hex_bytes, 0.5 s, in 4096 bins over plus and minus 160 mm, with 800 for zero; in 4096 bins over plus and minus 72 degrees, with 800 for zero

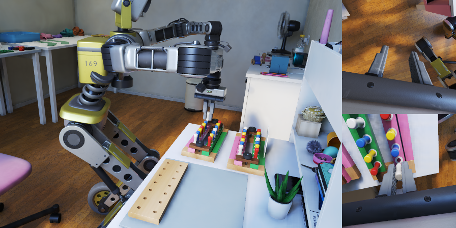R 165 374 994, 0 100 0, -93 0 36, 11. L 190 266 1260, 0 100 0, -81 0 -58, 39. Base. Camera 448, 2 35 94, 100 -5 0

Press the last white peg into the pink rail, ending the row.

7FD7FF89C800800800FF3800800800800800800A4F800800800
